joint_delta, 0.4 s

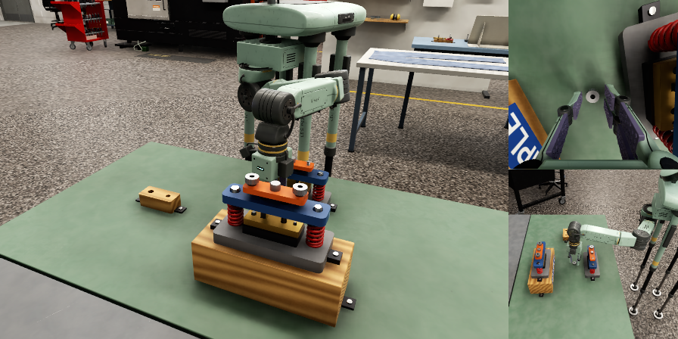R joints -82 106 88 78 75 95 92, 662 394 33, 0 0 -100, -100 -2 0, 37. Torso joints 583. Base. Camera 1247 817 505, -69 -56 -46, -63 77 1

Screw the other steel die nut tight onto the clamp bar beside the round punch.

R500494504502505494499500 B500500500
